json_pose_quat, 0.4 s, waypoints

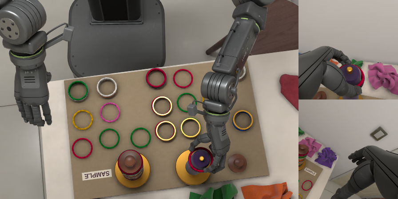R 563 -80 469, 0 0 -100, 100 0 0, 81, tips 13 -10 103, 18 89 104, 3 90 105, -11 90 102, -24 88 86. L 663 265 217, 41 -48 -77, -81 -59 -6, 55, tips 13 -6 104, 19 -70 105, 6 -77 105, -9 -35 48, -18 -34 44. Camera 802 122 1370, -25 1 -97, 2 100 1
{"right": {"position": [0.563, -0.080, 0.469], "rotation": [0.000, 0.707, 0.707, -0.001], "gripper": 0.081, "thumb": [0.013, -0.010, 0.103], "index": [0.018, 0.089, 0.104], "middle": [0.003, 0.090, 0.105], "ring": [-0.011, 0.090, 0.102], "little": [-0.024, 0.088, 0.086]}, "left": {"position": [0.663, 0.265, 0.217], "rotation": [0.127, 0.834, -0.437, 0.312], "gripper": 0.055, "thumb": [0.013, -0.006, 0.104], "index": [0.019, -0.070, 0.105], "middle": [0.006, -0.077, 0.105], "ring": [-0.009, -0.035, 0.048], "little": [-0.018, -0.034, 0.044]}}

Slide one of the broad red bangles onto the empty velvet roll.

{"right": {"position": [0.563, -0.080, 0.468]}, "left": {"position": [0.663, 0.265, 0.097], "rotation": [0.126, 0.834, -0.437, 0.312], "gripper": 0.040, "thumb": [0.012, -0.014, 0.104], "index": [0.020, -0.070, 0.105], "middle": [0.006, -0.071, 0.104]}}
